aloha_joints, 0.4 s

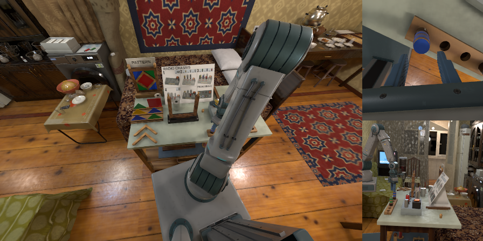R joints 51 24 11 134 -12 22 -49, 326 -233 113, 0 0 -100, 34 -94 0, 45. Torso joints 544. Base. Camera -7 126 766, 56 -19 -81, -33 -95 0
[0.889, 0.421, 0.192, 2.347, -0.211, 0.386, -0.863, 0.41, 0.544, 0.000, 0.000, 0.000]

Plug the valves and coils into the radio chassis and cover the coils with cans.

[0.793, 0.563, 0.122, 2.323, -0.256, 0.264, -0.789, 0.41, 0.544, 0.000, 0.000, 0.000]
